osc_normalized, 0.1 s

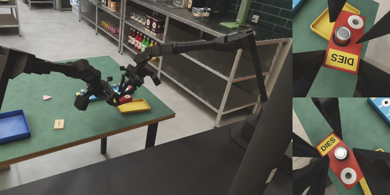R 430 -39 923, 12 48 -87, 96 -27 -2, 36. L 418 1 893, 14 -60 -79, -97 -23 1, 44. Camera -365 344 1422, 73 -46 -50, -48 -87 11

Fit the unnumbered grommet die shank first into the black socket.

[-0.012, -0.031, 0.096, 0.012, -0.012, 0.001, -0.10, 0.007, -0.012, 0.004, -0.003, -0.001, -0.005, -0.19]
